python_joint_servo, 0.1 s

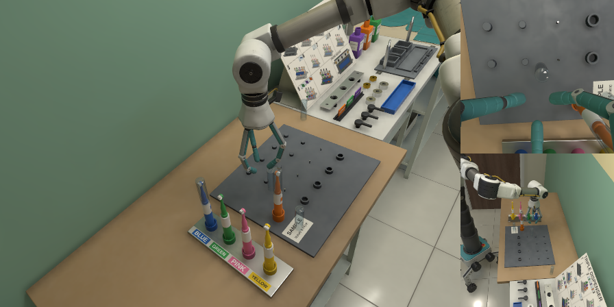R joints 58 108 -80 102 -84 67 67, 277 -586 983, 0 1 -100, -29 96 1, 34, tips 0 -23 199, 20 12 199, -20 12 199. Torso joints 469. Base. Camera 283 50 1610, 8 -74 -67, -99 0 -11
arm.servo_j([1.012, 1.892, -1.404, 1.782, -1.473, 1.178, 1.163])
arm.gripper.move(0.034)
arm.move_thumb(0.000, -0.023, 0.199)
arm.move_index(0.020, 0.012, 0.199)
arm.move_middle(-0.020, 0.012, 0.199)
torso.move(0.469)
base.move(0.000, 0.000, 0.000)

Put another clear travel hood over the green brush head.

arm.servo_j([0.994, 1.936, -1.479, 1.771, -1.459, 1.090, 1.193])
arm.gripper.move(0.033)
